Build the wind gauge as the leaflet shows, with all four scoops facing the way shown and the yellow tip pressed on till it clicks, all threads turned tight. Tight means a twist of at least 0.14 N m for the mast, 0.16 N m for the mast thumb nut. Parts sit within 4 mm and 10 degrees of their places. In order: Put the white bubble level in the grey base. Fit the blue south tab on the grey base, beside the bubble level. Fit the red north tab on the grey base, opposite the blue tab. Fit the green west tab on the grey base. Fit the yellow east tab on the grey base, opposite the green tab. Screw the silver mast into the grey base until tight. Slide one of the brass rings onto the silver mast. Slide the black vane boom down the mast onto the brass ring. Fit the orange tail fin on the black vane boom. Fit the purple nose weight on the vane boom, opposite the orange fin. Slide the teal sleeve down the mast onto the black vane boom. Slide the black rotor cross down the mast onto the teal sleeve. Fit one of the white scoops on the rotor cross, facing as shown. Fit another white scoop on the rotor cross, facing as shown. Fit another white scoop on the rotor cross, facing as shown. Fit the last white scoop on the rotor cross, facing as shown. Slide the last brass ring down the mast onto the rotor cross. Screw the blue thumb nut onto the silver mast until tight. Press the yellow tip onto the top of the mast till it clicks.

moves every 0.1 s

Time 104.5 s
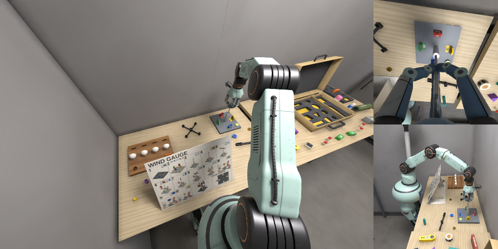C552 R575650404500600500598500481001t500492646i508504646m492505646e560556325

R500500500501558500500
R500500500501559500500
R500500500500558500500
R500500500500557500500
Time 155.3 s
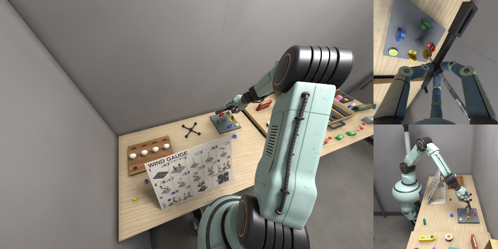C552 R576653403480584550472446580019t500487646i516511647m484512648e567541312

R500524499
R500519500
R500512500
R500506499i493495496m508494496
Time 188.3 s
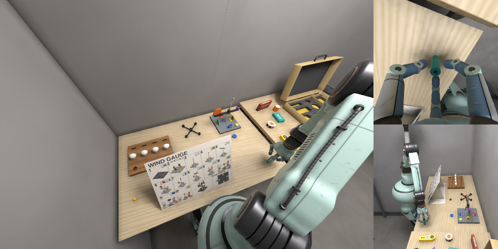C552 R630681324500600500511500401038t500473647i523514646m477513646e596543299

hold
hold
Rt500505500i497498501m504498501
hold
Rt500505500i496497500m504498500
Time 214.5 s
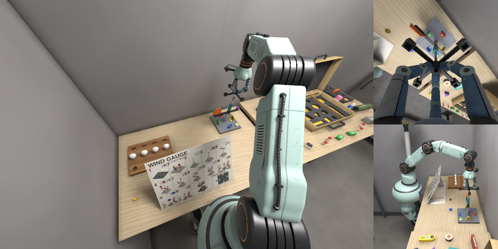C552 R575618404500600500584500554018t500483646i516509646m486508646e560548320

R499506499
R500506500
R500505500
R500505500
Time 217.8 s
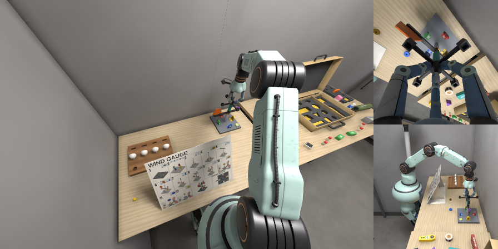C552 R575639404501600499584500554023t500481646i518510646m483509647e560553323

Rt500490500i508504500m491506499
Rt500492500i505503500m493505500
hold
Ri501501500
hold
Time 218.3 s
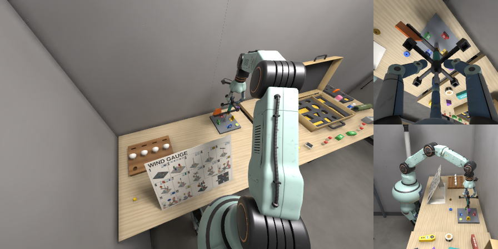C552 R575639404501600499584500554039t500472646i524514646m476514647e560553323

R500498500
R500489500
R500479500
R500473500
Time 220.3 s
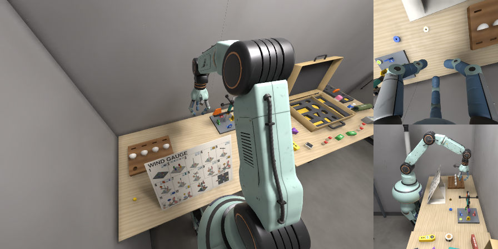C552 R514635374500599483407506537040t500472646i524514646m476514647e534536308

R465515480495455508500
R465516480495455508500
R466516480495455509500
R466516481495455509500
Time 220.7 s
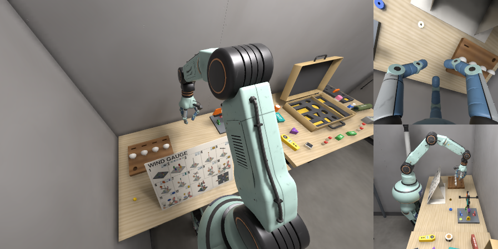C552 R499642365502597477405494469040t500472646i524514646m476514647e526539309

R466517481495455509500
R465518481495455510500
R465519481495455511500
R464521481494456511500
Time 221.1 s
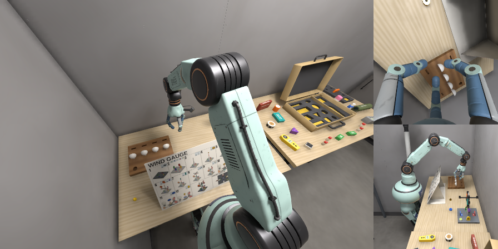C552 R484650356506596472448479417040t500472646i524514646m476514647e517544309

R464524480494456511500
R464527481495457511500
R465530481495458511500
R473531483496466509500
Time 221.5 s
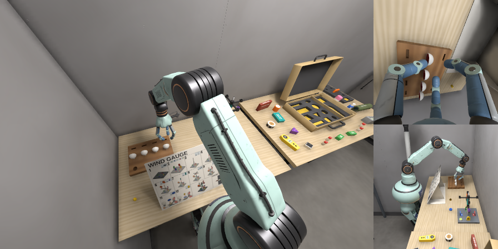C552 R469662348510595469511468406040t500472646i524514646m476514647e506553310

R482529487497475507500
R492523491498485505500
R499516494500494503500
R501508497500498501500
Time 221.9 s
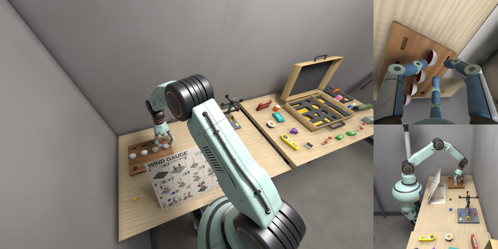C552 R465672344511595469531467411040t500472646i524514646m476514647e501558311

hold
hold
hold
hold
R502506497
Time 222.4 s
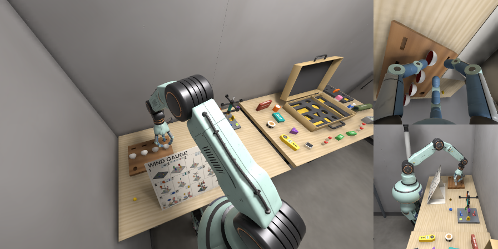C552 R466672344511594469531467411040t500472646i524514646m476514647e501558311

R503513495
R503517494
R502517494
R501514495
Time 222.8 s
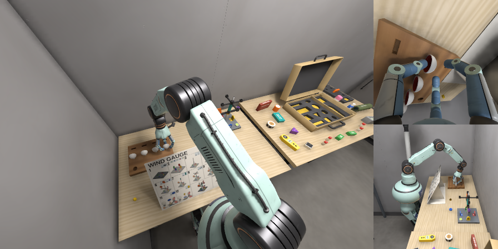C552 R467679341511594469531467411040t500472646i524514646m476514647e500561312

R501510497
R501505499
hold
R500500500
hold
Rt500504500i496498500m504497500
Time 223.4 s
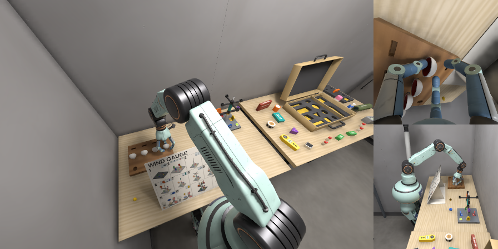C552 R467681341511594469531467411040t500472646i524514646m476514647e499562312

hold
Rt500504500m505497500
Rt500504500i496498500m505497500
Rt500504500i496498500m505497500
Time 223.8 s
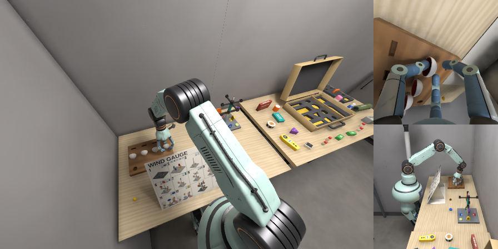C552 R467681341511594469531467411029t500477646i520512646m481511647e499562312

Rt500504500i496498500m505497499
Rt500504500i496497500m505497499
Rt500504500i496497500m505498500
Rt500504500i496497500m504498500
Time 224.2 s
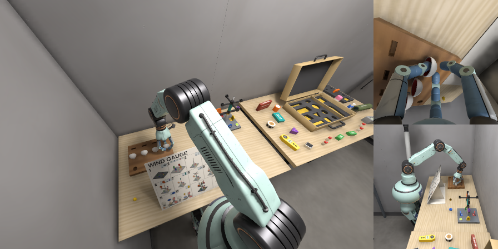C552 R467681341511594469531467411019t500482646i516509646m486508646e499562312

Rt500504500i496498500m504498500
Rt500504500i496498500m504497500
Rt500504500i496498500m504498500
Rt500504500i496498500m504497500
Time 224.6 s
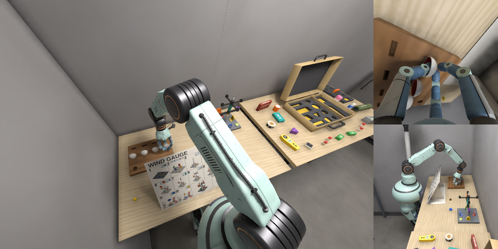C552 R467681341511594469531467411009t500487646i511507647m491505647e499562312

Rt500504500i496497500m504497500
Rt500499500i496497500m500499500
Rt500501499i498499499m503498498
Rt500505497i494497496m507495495
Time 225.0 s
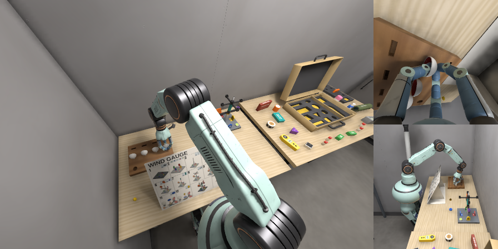C552 R467681341511594469531467411004t500488647i508505647m492505647e499562312

Rt500509496i491495494m511493493
Rt500509496i490494494m512493493
Ri491494494m511493493
hold
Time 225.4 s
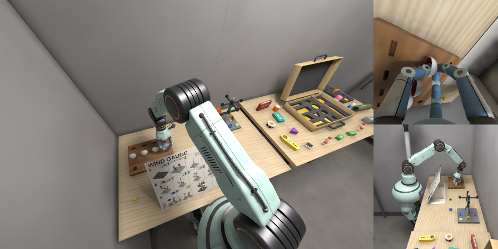C552 R467681341511594469531467411001t500490646i507505646m494504646e499562312

R500500500
hold
R500498500
R500491500
R500483500501502500500
R503475501501508498500
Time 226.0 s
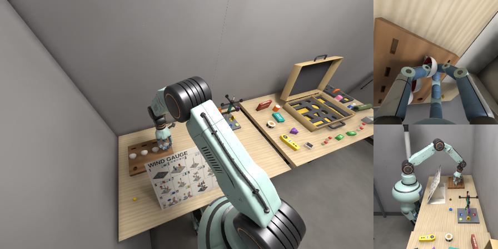C552 R467678341511595469531467411001t500490646i507505646m494504646e500559311

R508470503502516495500
R519468507504528491500
R528468511506537489500m510492494
R533471513508541488500
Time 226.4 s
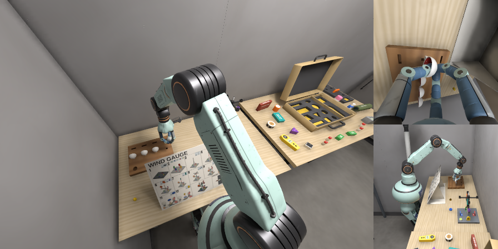C552 R475664344510595471489472405001t500490646i507505646m494504646e508548308

R535474515509542488500
R535476516509543488500
R533478516509543489500
R533478516510543489500
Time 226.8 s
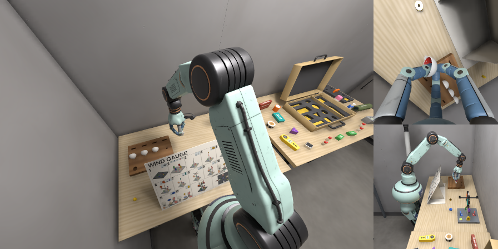C552 R490653351509597478430491430001t500490646i507504646m494504647e518539305

R534478515511543490500
R533478515511543490500
R533478515511543491500
R533478516512543492500
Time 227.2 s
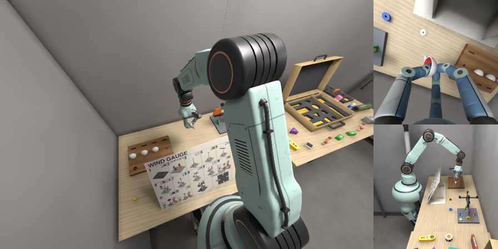C552 R505643358512599488401510488001t500490646i507504646m494504647e526532301

R534479516512543493500
R535479515512543494500
R534479515513542494500i492493494m509491493
R535479515514543495500
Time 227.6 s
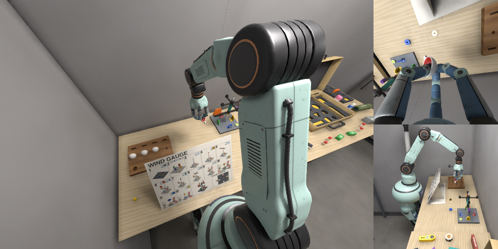C552 R518635364515599496412515545001t500490646i507504646m494504647e533527296

R536480515514543496500
R538480516514543497500
R539481516514542497500
R541483516514542497500
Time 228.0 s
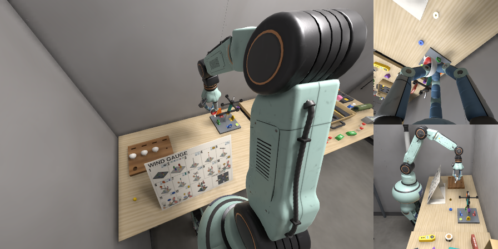C552 R537625372521598506466502594001t500490646i507504646m494504646e539524293

R543485517515543498500
R544487517515543499500
R545488517515543499500
R547491517516543500500
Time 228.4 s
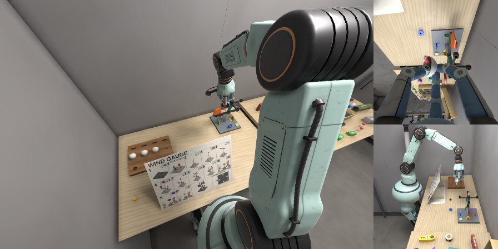C552 R556619380528595510530481593001t500490646i507504646m494504646e544524294

R548494517516543500500
R547499516515541500500
R543505514514538500500
R533513511511531501500
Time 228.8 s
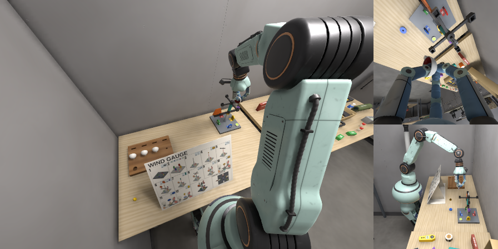C552 R575618386534593512574466558001t500490646i507504646m494504646e550527299

R522518507509523502500
R511518504506514501500i493493495m508491493
R503515501502506500500
R499509500
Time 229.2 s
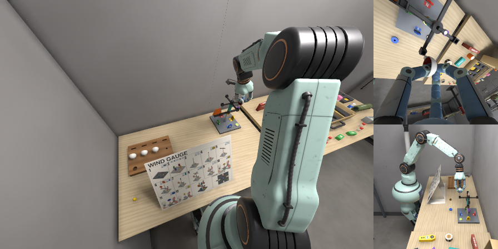C552 R583625389535593512588463529001t500490646i507504646m494504646e552531304

hold
hold
hold
hold
R500501499502502500500
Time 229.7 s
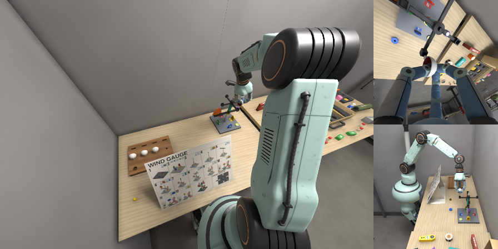C552 R583626389536593511588463529001t500490646i507504646m494504646e552531304

R500502497503505501500
R500503497503505501500
R500504499
R499505500
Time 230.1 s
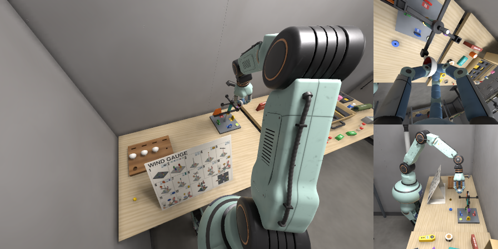C552 R583627388535593513590462523001t500490646i507504646m494504646e552530303

R500505500
R500505500
R500505500
R500504500
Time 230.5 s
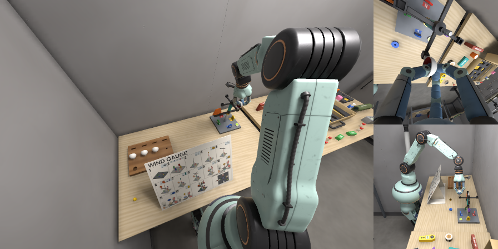C552 R583630388535593513590462523001t500490646i507504646m494504646e552531304

R500504500
R500504500i494493496m507490494
R500504500
R500503500501500500500
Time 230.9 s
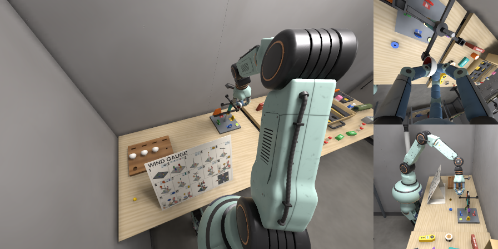C552 R583631388536593513590462523001t500489646i507504646m494503646e552532305

R500504499503500500500
R500504497504500501500
R500502498503500501500
hold
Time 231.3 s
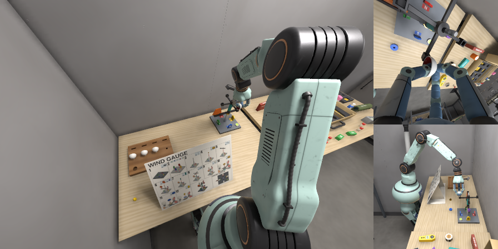C552 R583633387535592517590462521001t500489646i507504646m494503646e552531303

hold
Rt500507497i496495497m506493496
Rt500502499i499498499m502498499
Rt500499500i501501500m499500500
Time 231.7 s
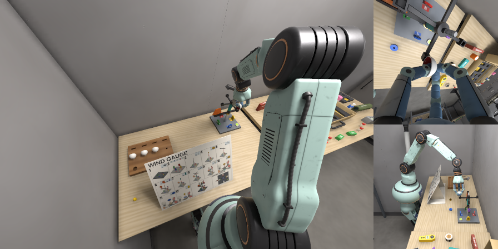C552 R583633387535592517590462521002t500489646i507504646m494504647e552530303

Rt500497500i503501500m497501500
Rt500495500i504502500m495502500
Rt500482500i516509500m482510499
Rt500484500
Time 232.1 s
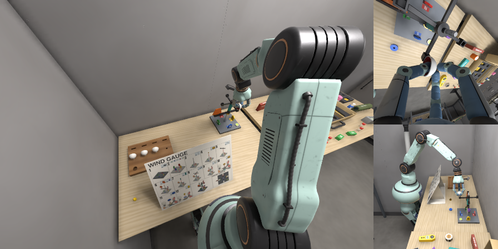C552 R583633387535592517590462521010t500484646i510506646m490505647e552530303

Rt500491500m488507500
hold
hold
R500499500
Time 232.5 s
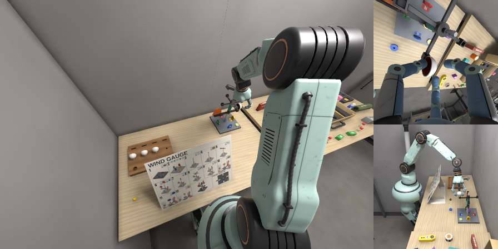C552 R583633387535592517590462521040t500472647i524514646m476514646e552531303

R496490498
R492479496500499500500
R488473495499495499500
R484473494496490498500
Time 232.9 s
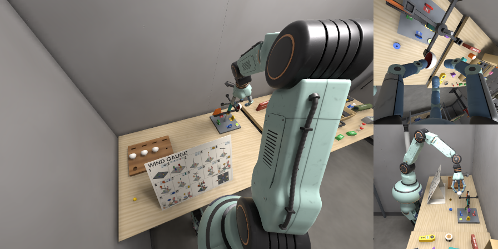C552 R581627386535592517590462522040t500472647i524514646m476514646e551527299

R472479492493479497500
R459487489489468497500
R451496486486461497500
R448503485485458497500
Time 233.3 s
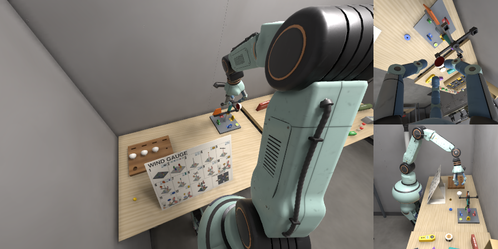C552 R566619382532593518572463558040t500472647i524514646m476514646e546523292

R448508485485457497500
R448511484484456498500
R450512484484455498500
R452514485484456499500
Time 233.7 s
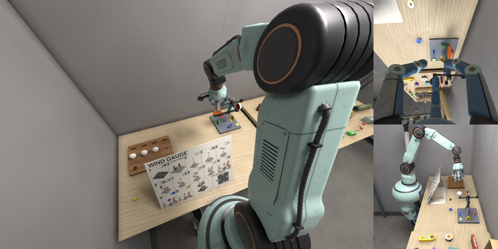C552 R541623374525596515509482598040t500472647i524514646m476514646e540522290

R453515485484456500500
R453515486485456500500
R456515487485456500500
R457515487485455501500
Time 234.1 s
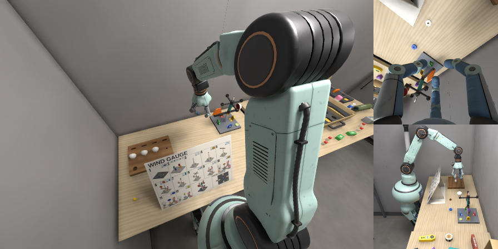C552 R520630368518598507446504584040t500472647i524514646m476514646e533525293

R458516487486456502500
R459516487486456503500
R460516487486456504500
R460516487487456505500
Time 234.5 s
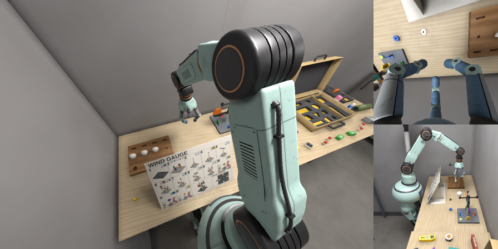C552 R502637361514599496405514529040t500472647i524514646m476514646e525530297

R460516487487456505500
R460516487487456506500
R461517487487456508500
R462517487488456509500
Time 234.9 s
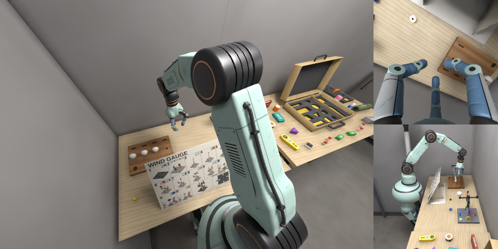C552 R484644355511598485408505462040t500472647i524514646m476514646e516537302

R461518486489456509500
R460518485489456510500
R461519484489456511500
R461521484489457512500
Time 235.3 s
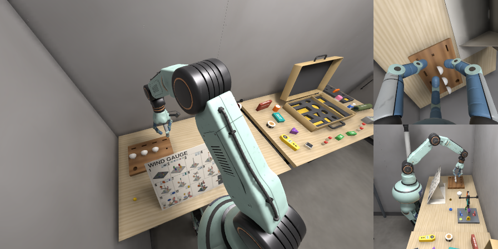C552 R469651349510597477445486417040t500472647i524514646m476514646e506547305

R462524484490457512500
R464528484492458513500
R471530485494464512500
R481529487496472509500
